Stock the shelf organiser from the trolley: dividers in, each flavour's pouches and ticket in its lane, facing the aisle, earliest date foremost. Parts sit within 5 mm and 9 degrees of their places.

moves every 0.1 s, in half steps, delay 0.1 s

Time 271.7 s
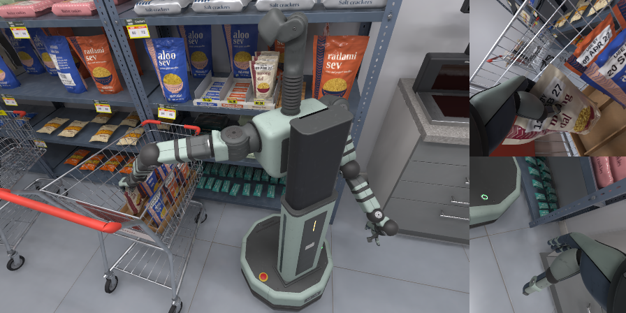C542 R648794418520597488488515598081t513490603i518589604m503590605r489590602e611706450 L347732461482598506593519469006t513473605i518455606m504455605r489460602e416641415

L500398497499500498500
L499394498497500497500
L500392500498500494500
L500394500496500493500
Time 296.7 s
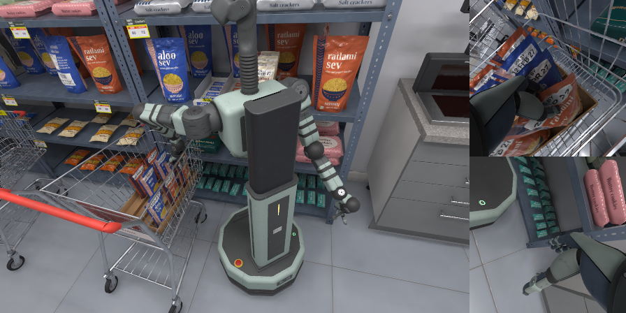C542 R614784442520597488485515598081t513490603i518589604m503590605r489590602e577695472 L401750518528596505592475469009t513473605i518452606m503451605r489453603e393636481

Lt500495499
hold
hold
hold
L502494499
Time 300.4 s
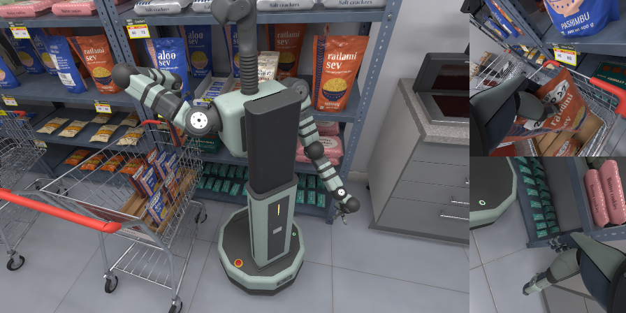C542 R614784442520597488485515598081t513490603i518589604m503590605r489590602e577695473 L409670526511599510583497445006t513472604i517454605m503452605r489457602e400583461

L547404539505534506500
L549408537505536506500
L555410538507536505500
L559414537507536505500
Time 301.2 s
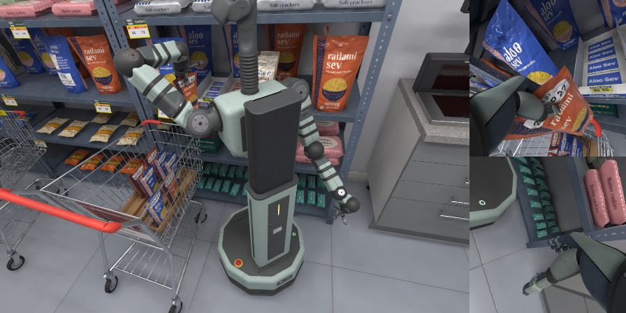C542 R614784442520597488485515598081t513490603i518589604m503590605r489590602e577695473 L433632543508598515544510411006t513471604i517454605m503452605r489457602e410572456

L577444527511536504500e515492511
L582454523511536504500
L585464521511536501500
L589474517513536500500
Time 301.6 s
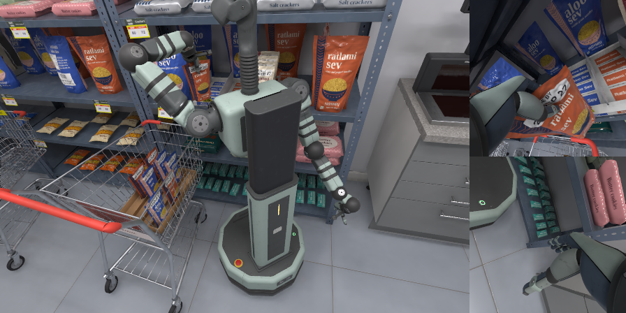C542 R614784442520597488485515598081t513490603i518589604m503590605r489590602e577695473 L450621550510597521518518403006t513471604i517454605m503452605r489457602e413570459

L591482513513536500500
L591490513513536500500
L588498518512532498500
L580506527512528498500
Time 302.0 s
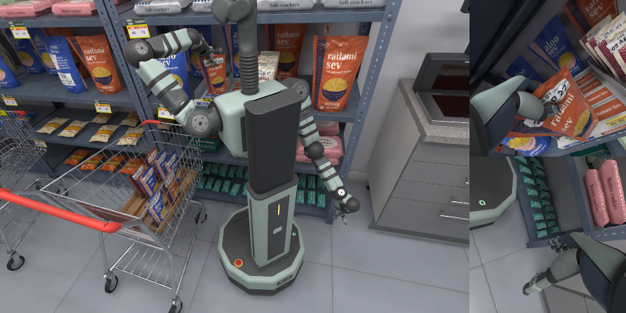C542 R614784442520597488485515598081t513490603i518589604m503590605r489590602e577695473 L469617553516595526492528404006t513471604i517454605m503452605r489457602e417569466

L570510538509522498500
L558512548506516498500e526514559
L546514555504512499500e527518561
L532518564e531518560
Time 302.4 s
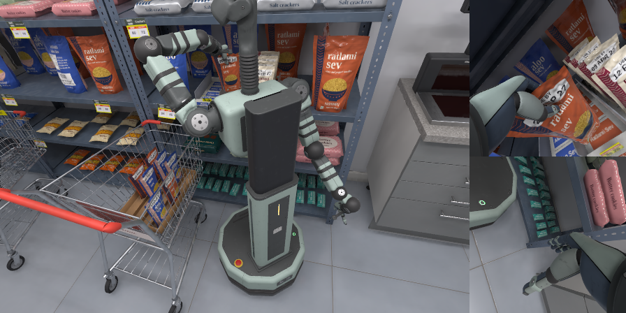C542 R615784442520597488485515598081t513490603i518589604m503590605r489590602e577696473 L484620563521594529478533408006t513471604i517454605m503452605r489457602e422572478

L523518569e534520557
L520516569502500499500
L518516566
L517516564
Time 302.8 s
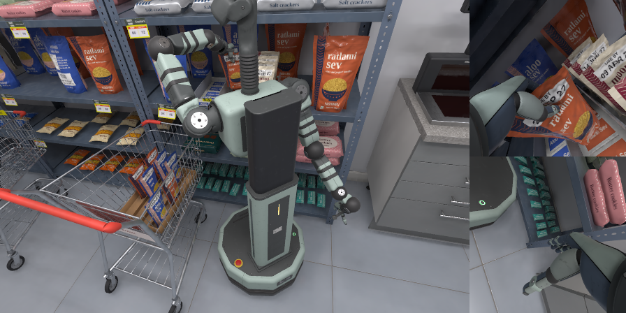C542 R615784442520597488485515598081t513490603i518589604m503590605r489590602e577696473 L489624578522593529477533409006t513471604i517454605m503452605r489457602e430576490

L517518564
L518518566
L518516563
L517514558
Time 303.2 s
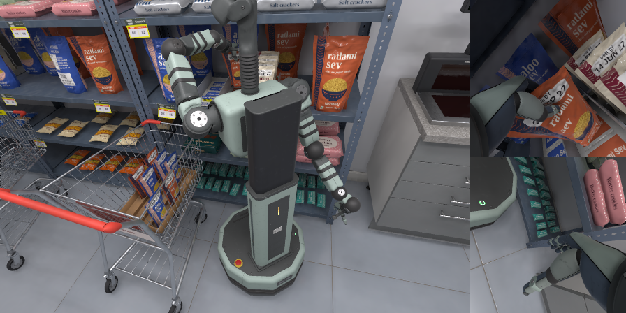C542 R615784442520597488485515598081t513490603i518589604m503590605r489590602e577696473 L493628593521593529477534409006t513471604i517454605m503452605r489457602e439583500

L514512551
L510510541
L508506532
L506502523
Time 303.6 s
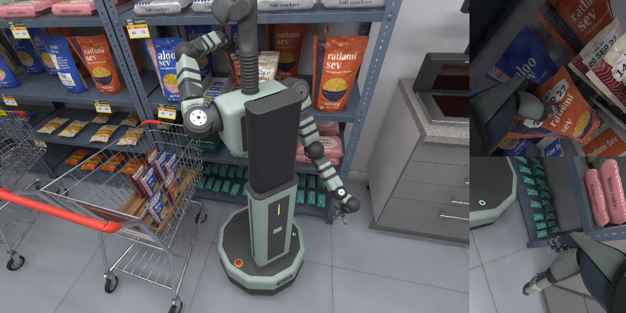C542 R615784442520597488485515598081t513490603i518589604m503590605r489590602e577696473 L496631604521593529477534409006t513471604i517454605m503452605r489457602e447589506

L503502513
hold
L499498498
hold
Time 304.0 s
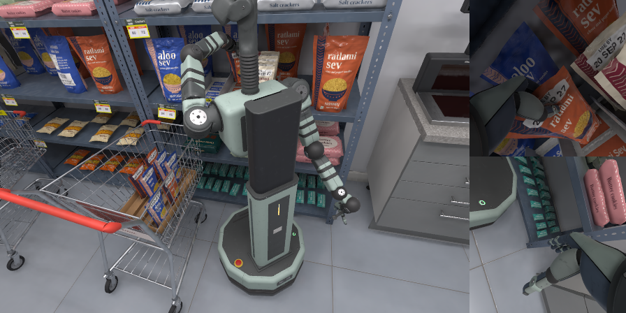C542 R615784442520597488485515598081t513490603i518589604m503590605r489590602e577696473 L496632607521593529477534409006t513471604i517454605m503452605r489457602e449590507

hold
hold
hold
L499498496
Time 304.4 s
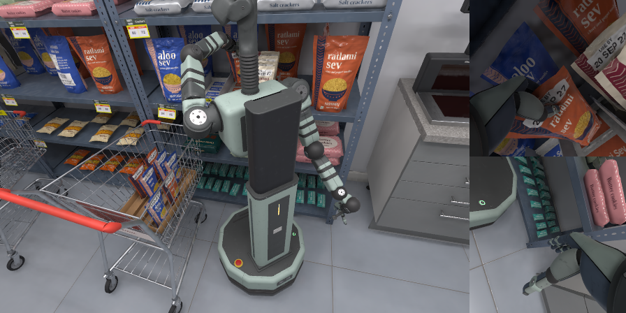C542 R615784442520597488485515598081t513490603i518589604m503590605r489590602e577696473 L496632607521593529477534409006t513471604i517454605m503452605r489457602e449590507

L498498494
hold
hold
hold
